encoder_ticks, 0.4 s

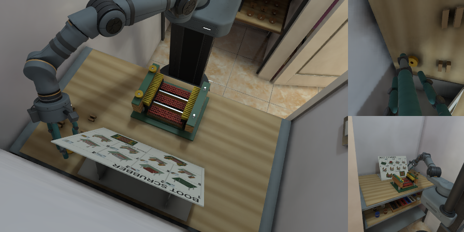R joints 3 27 70 44 20 60 -8, 808 -187 55, 50 24 -83, -68 -47 -56, 59. Torso joints 759. Base. Camera 887 208 838, -40 -11 -91, -37 93 5
2081,2353,2846,2545,2277,2731,1954,59,759,0,0,2048

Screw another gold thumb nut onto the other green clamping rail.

2133,2282,2893,2476,2244,2760,1987,59,759,0,0,2048
